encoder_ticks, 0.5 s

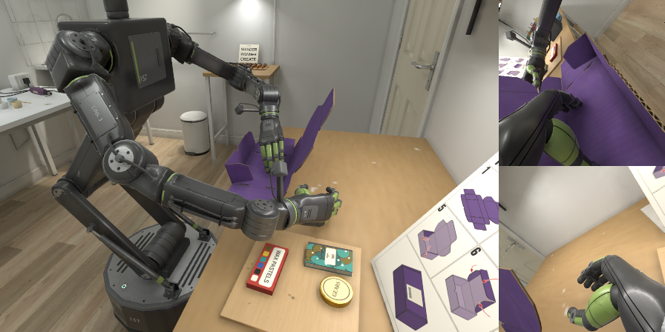R joints 45 29 -35 42 125 -54 -9, 637 -192 840, -3 97 -24, 100 1 -8, 42, tips 15 18 124, 21 75 125, 4 75 125, -12 76 121, -28 78 109. L joints 55 30 -70 95 68 -53 -32, 481 12 795, 23 -1 -97, -10 99 -3, 96, tips 14 13 122, 21 -102 125, 4 -107 125, -12 -107 121, -28 -104 102. Torso joints 382. Base. Camera 636 -812 1241, -24 84 -48, 97 26 -1
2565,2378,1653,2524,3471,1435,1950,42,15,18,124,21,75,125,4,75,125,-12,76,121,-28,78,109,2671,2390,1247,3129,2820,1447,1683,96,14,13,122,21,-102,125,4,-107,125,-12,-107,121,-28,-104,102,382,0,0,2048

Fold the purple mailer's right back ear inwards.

2391,2491,1640,2843,3480,1618,2043,43,15,18,124,21,75,125,4,75,125,-12,75,121,-28,78,109,2661,2390,1240,3117,2819,1453,1673,88,18,9,122,22,-92,127,4,-107,125,-12,-107,122,-28,-104,102,381,0,0,2048
